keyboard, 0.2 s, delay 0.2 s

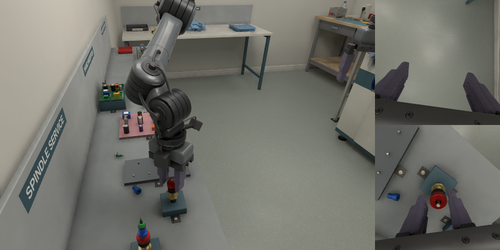R -35 444 438, -1 100 0, 86 1 -52, 36. L 468 231 608, -2 100 -1, -98 -2 21, 94. Base. Camera 1436, 1 53 85, 100 -1 0

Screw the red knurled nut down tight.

R> q25
